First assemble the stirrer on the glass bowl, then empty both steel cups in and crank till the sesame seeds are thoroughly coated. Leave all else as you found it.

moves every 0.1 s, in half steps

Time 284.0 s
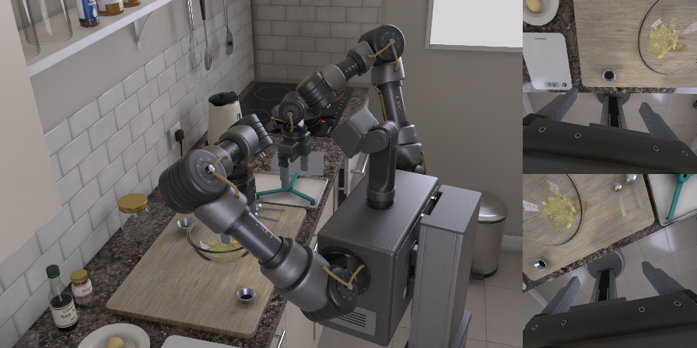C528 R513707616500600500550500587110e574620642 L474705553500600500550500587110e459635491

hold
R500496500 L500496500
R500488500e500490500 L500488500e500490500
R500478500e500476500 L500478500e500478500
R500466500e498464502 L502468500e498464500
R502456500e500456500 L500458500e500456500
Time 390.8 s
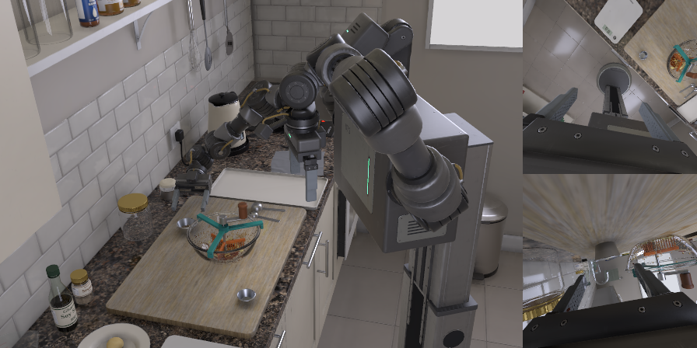C528 R429746646487535407599499486084e495677697 L512653514500600500480500598110e535579452

hold
hold
hold
hold
hold
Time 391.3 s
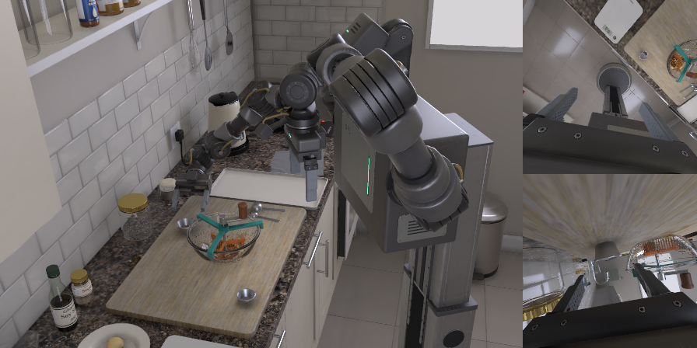C528 R429746646487535407599499486084e495677697 L512653514500600500480500598110e535579452

R497510486
R494520471
R493528461
R493528461
R495528463
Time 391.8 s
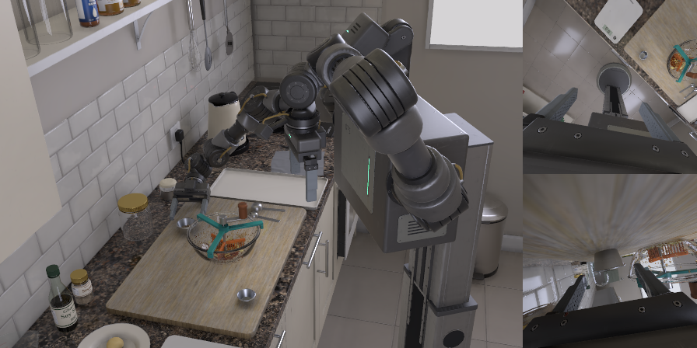C528 R428751639487534407599499486084e492680694 L512653514500600500480500598110e535579452

R497524468
R498514480
hold
hold
R500500500500500502460
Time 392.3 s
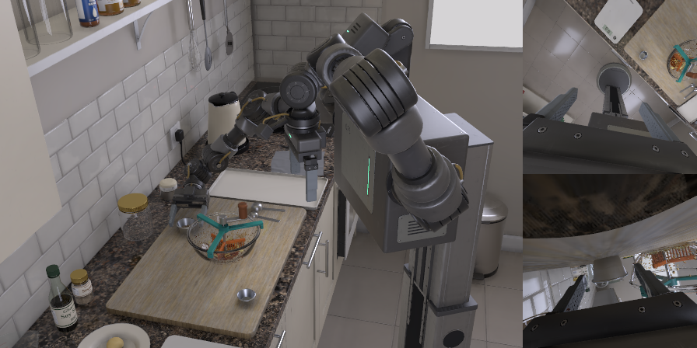C528 R427754635487535407599499486084e491683692 L512653514500600500480500598110e535579452

R500500500500500502460
R500500500500500500460
R500498498500500500460
R500498498500500500460
R500500500500500500490
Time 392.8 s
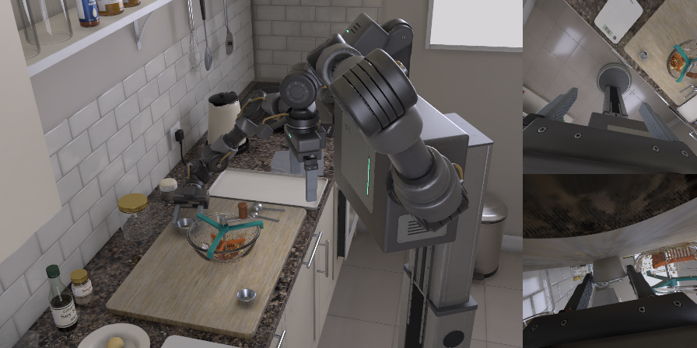C528 R427754635487534407599500486059e491683692 L512653514500600500480500598110e535579452

R500500500500500500490
R500500500500500500490
hold
hold
hold
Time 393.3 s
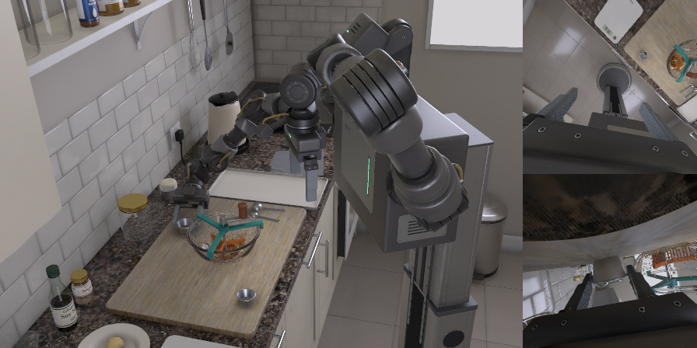C528 R427754635487534407599500486059e491683692 L512653514500600500480500598110e535579452

hold
hold
R502494500
R502476500500498500500
R502452498502496500500
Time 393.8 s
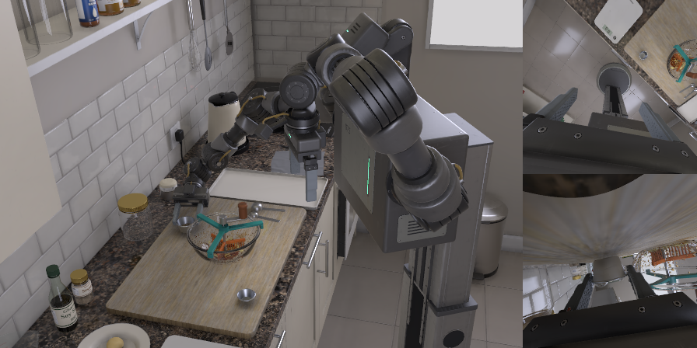C528 R427751635488534407599500487059e491681693 L512653514500600500480500598110e535579452

R504430494504490498500
R509416489508486499500
R514410477510482499500
R521416466510478499500
R528426450512476499500
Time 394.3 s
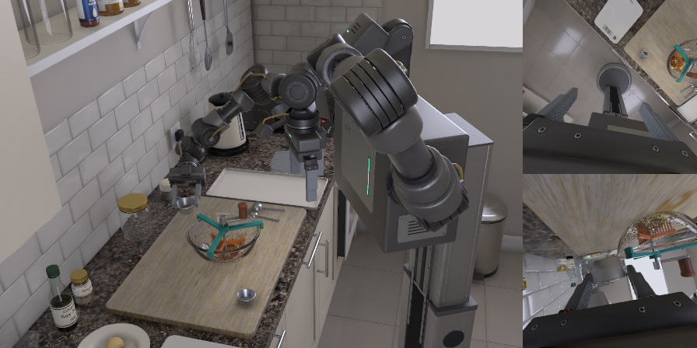C528 R430731629501541409600500501059e490664697 L512653514500600500480500598110e535579452

R533438439512476501500
R536456427512476501500
R539474419512476501500
R539494419512480501500
R539508421510482501500
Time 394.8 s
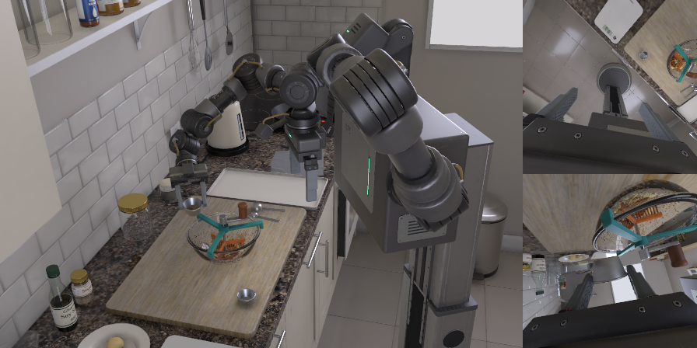C528 R439724613516550415598500518059e484653692 L512653514500600500480500598110e535579452

R531524438506486500500
R519528459504490502500
R510520481502494502500
hold
hold
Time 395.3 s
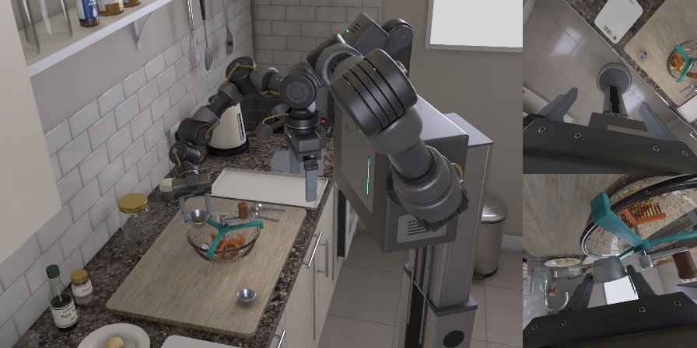C528 R443729603522553418597500526059e479653687 L512653514500600500480500598110e535579452

hold
R500500500
hold
R500502500506498500500
R498504500516492503500e483482485
